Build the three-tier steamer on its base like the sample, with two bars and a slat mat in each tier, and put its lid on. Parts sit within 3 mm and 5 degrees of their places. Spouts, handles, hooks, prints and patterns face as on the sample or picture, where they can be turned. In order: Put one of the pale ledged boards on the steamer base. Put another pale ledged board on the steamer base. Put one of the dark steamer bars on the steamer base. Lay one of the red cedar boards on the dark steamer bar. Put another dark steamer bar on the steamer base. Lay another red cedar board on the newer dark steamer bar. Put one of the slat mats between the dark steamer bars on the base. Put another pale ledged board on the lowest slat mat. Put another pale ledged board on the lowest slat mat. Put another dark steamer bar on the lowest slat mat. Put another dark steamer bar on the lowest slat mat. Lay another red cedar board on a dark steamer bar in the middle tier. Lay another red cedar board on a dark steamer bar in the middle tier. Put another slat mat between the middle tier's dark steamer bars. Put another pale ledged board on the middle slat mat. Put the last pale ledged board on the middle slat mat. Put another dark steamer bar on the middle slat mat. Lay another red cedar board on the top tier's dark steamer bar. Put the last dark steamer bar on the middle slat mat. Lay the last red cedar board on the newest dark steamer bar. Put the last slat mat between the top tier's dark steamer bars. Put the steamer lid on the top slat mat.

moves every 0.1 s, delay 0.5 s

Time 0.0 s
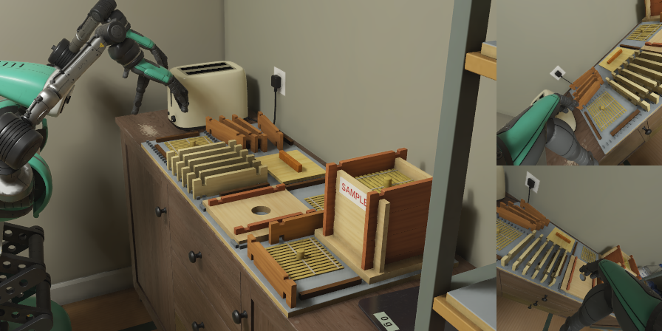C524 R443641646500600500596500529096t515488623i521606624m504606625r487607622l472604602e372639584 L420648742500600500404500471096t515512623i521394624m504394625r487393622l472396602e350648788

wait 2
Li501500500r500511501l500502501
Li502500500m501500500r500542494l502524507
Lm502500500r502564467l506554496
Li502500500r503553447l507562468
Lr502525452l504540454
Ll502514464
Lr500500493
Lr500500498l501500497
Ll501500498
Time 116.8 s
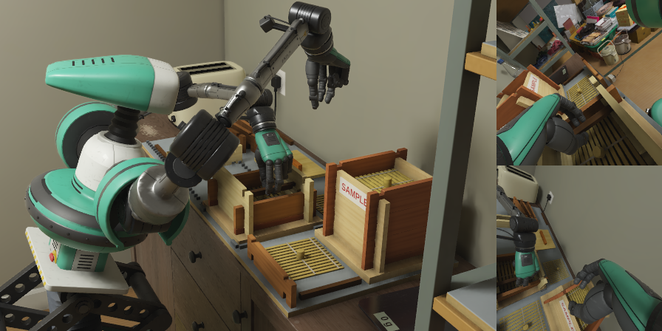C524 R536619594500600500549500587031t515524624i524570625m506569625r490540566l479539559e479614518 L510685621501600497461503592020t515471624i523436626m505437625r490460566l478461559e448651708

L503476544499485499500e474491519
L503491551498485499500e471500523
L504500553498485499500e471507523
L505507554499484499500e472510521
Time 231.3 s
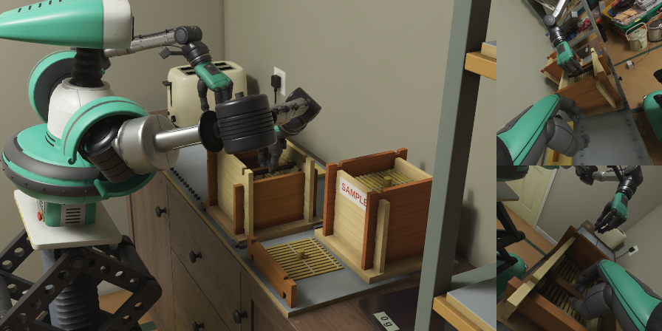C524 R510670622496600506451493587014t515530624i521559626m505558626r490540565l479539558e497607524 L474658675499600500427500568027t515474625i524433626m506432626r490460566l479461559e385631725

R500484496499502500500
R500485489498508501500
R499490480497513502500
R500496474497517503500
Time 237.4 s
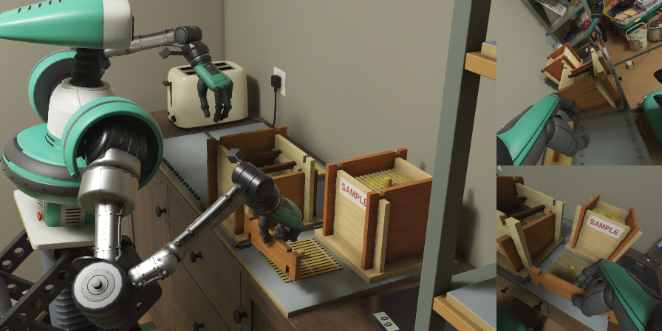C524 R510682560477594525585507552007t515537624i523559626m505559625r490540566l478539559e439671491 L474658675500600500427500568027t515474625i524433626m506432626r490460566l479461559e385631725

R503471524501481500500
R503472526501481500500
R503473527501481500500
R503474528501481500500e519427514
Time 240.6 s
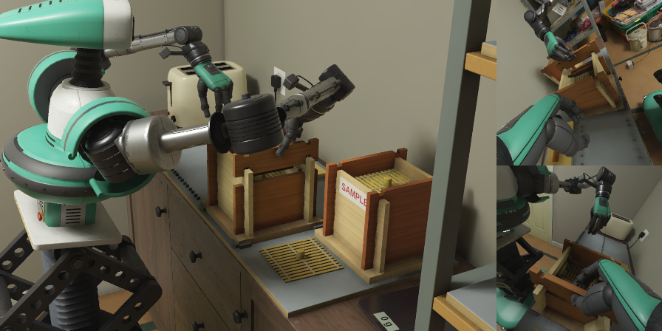C524 R515656612468593483455501589007t515537624i523559626m505559625r490540566l478539559e500609530 L474658675499600500427500568027t515474625i524433626m506432626r490460566l479461559e385631725

hold
hold
R500500500t500506498i500497499m500497499
Rt500501500i500500501m500499500
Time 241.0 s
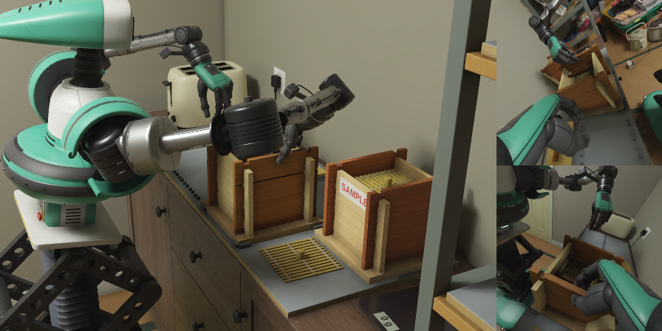C524 R515661612468593483455501589007t515537624i523559626m505559625r490540566l478539559e501611530 L474658675499600500427500568027t515474625i524433626m506432626r490460566l479461559e385631725

Rt500499500i500501500m500501500
Rt500498500i500502500m500502500
Rt500498500i500502499m500503500
Rt500498500i500503500m500503500
Rt500494500i500505500m500505500
Rt500494500m501504500
hold
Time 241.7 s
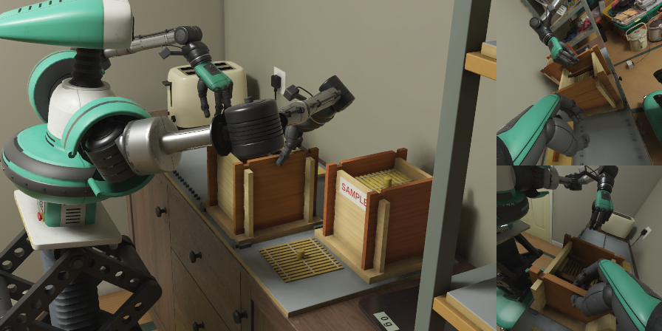C524 R515662612468593483455501589010t515535624i523560626m505560625r490540566l478539559e501611530 L474658675499600500427500568027t515474625i524433626m506432626r490460566l479461559e385631725

R500498500
R500490500t500493500i501506499m501506500
R500481498t500493500i501507499m500507500
R503472489501500498500i501506500m500506500
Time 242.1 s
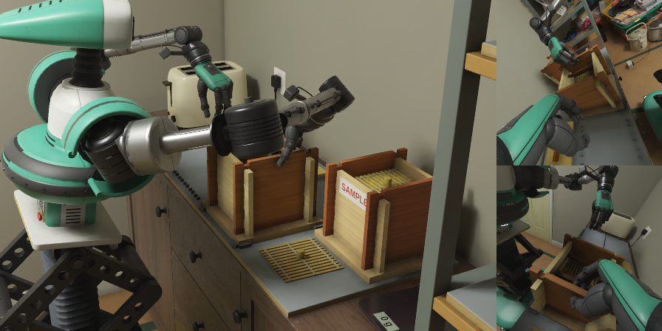C524 R515662612468593483455501589018t515531624i523565626m505564625r490540566l478539559e501611530 L474658675499600500427500568027t515474625i524433626m506432626r490460566l479461559e385631725

R507468478502501495500t500497500
R512476465503502494500
R515489456504501493500
R516505452504501493500
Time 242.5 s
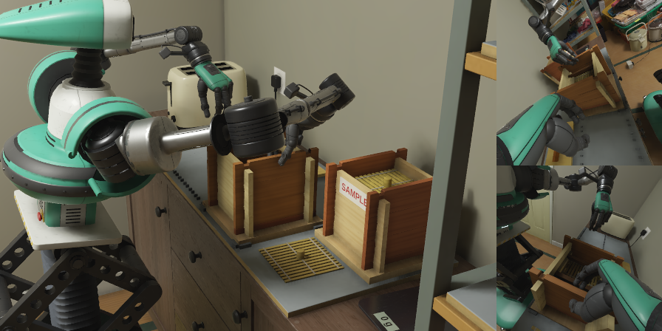C524 R515659612468593483455501589028t515525624i523569625m506569625r490540566l478539559e501611530 L475658675499600500427500568027t515474625i524433626m506432626r490460566l479461559e385631725

R516517455503501493500
R513530463503501493500
R509540473503501493500
R505547481503501493500
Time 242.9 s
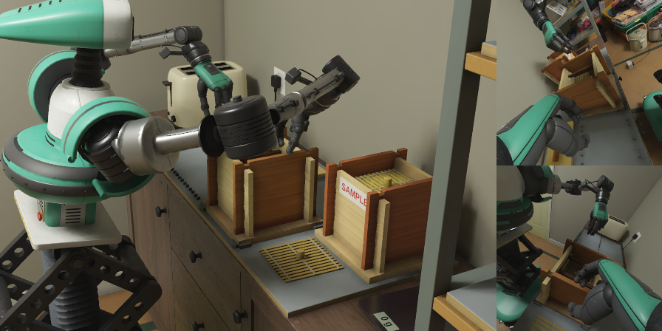C524 R519649602474596487457501590037t515521624i524573626m506573625r490540566l478539559e497608523 L474658675500600500427500568027t515474625i524433626m506432626r490460566l479461559e385631725

R503550487503501493500
R501551492503502493500
R500551495503502493500e491510491
R499549497503501493500e496507494
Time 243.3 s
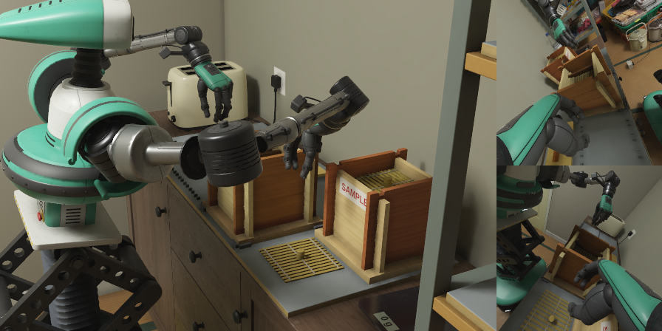C524 R526658585484599493458500591037t515521624i524573626m506573625r490540566l478539559e491614509 L474658675499600500427500568027t515474625i524433626m506432626r490460566l479461559e385631725

R499545499503501495500e499503499 Le500498500
R499535500501500497500e502501503
R500522500e503500503
R500510500e502500502
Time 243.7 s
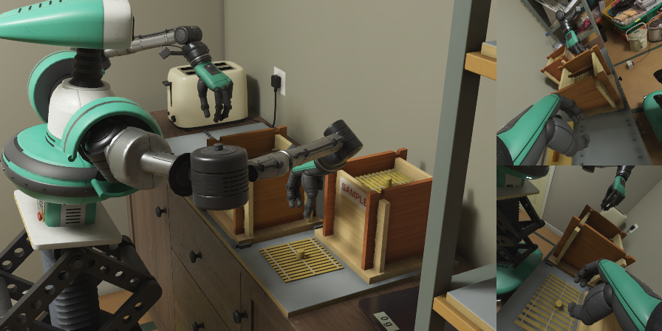C524 R528679580494600497460500592037t515521624i524573626m506573625r490540566l478539559e486621502 L474658675499600500427500568027t515474625i524433626m506432626r490460566l479461559e385631725

Re500500501
R500500500
hold
R500501500t500503500i500496500m500498500
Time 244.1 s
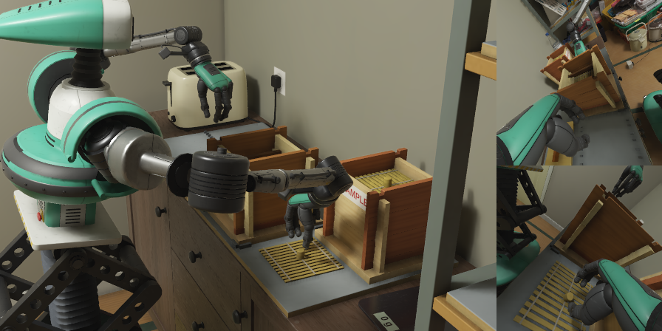C524 R528696580500600500461500592037t515521624i524573626m506573625r490540566l478539559e486623501 L474658675499600500427500568027t515474625i524433626m506432626r490460566l479461559e384630725

R500506500501501500500t500509500i500491500m500492500
R500512500t500512500i500487500m500489500
R500515500t500511500i500488500m500489500
R499515500t500504500i500493499m500495500
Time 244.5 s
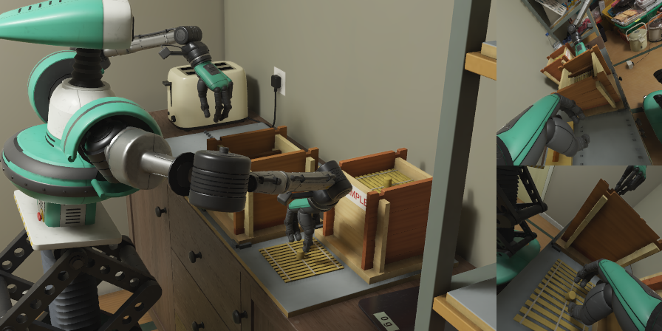C524 R528698579500600500461500592037t515521624i524573626m506573625r490540566l478539559e487623501 L474658675500600500427500568027t515474625i524433626m506432626r490460566l479461559e384630725

R500509500t500498500i499496499m500495500
Rt500502499m500499499
Rt501510497i499496499m500496498r500501498l501500498
Rt502517495i499493498m500495497r500500497
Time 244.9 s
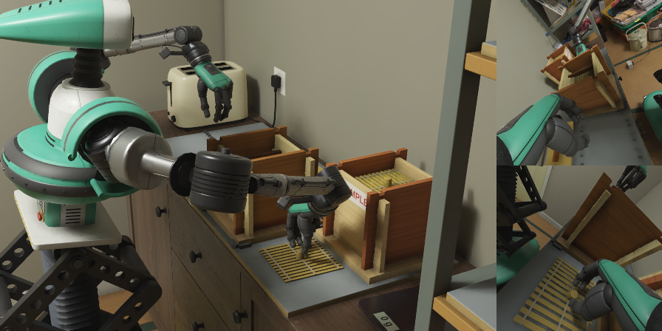C524 R528701580500600501461499592019t515530624i524563626m506565625r490540566l478539559e487624502 L474658675500600500427500568027t515474625i524433626m506432626r490460566l479461559e384630725

Ri499492497m500493497l501500497
Ri498491497m500492497r500500497
Rt501514495r500500497l501500497
hold
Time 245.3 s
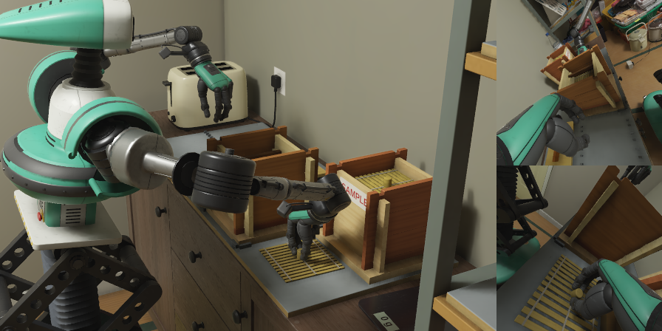C524 R528705580500600501461500592013t515531624i523558625m506560625r490540566l478539559e488624503 L474658675499600500427500568027t515474625i524433626m506432626r490460566l479461559e384630725

R500494500r500500497l500501498
R500486500l500500498
R500473500
R500460500r500501497l500501498
R500451500
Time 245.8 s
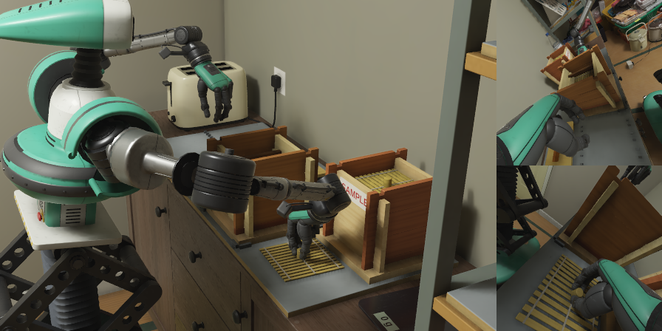C524 R528705580500600501461499592009t515534624i523556625m506560625r490540562l479539556e488624503 L474658675499600500427500568027t515474625i524433626m506432626r490460566l479461559e384630725

R499447500
R500445501
R500445501r500501499l500501499
R500446501
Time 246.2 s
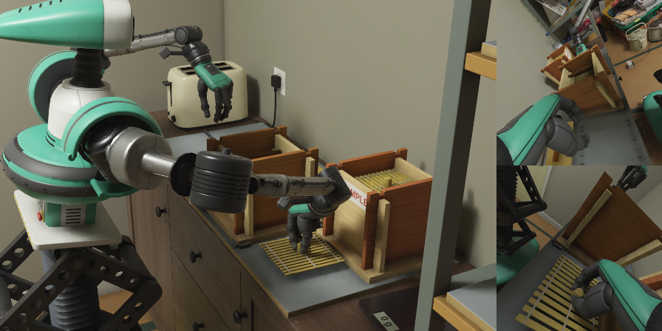C524 R528699580500600501461499592009t515534624i523556625m506560625r490540559l479539553e486623501 L475658675499600500427500568027t515474625i524433626m506432626r490460566l479461559e384630725

R500447501500501500500
R499453502500505500500r499502499
R498462504499512500500
R497470506499517500500
